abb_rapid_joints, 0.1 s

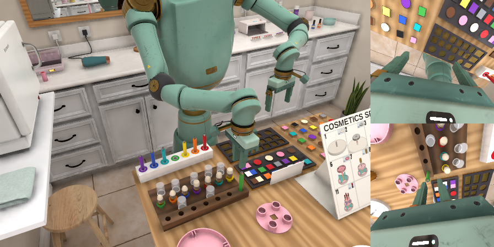R joints 43 13 -33 68 73 -122 -13, 518 -190 151, -2 0 -100, -98 18 2, 26. L joints 52 39 -75 108 92 -107 100, 377 162 171, -1 0 -100, 0 -100 0, 110. Torso joints 482. Base. Camera 951 -650 713, -71 44 -55, 56 83 -6
T_ROB_R: MoveAbsJ [42.6,12.8,-33.2,67.7,72.7,-122.4,-12.7], vmax, fine, tool0;
T_ROB_R: g_MoveTo 26.4;
T_ROB_L: MoveAbsJ [52.3,38.8,-75.3,108.3,92.4,-107.4,100.1], vmax, fine, tool0;
T_ROB_L: g_MoveTo 110.0;
Set_torso [482.3];
Set_base [0.0,0.0,0.0];

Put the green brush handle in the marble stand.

T_ROB_R: MoveAbsJ [44.7,11.7,-34.0,62.2,69.3,-117.0,-17.2], vmax, fine, tool0;
Set_base [0.1,0.1,0.0];
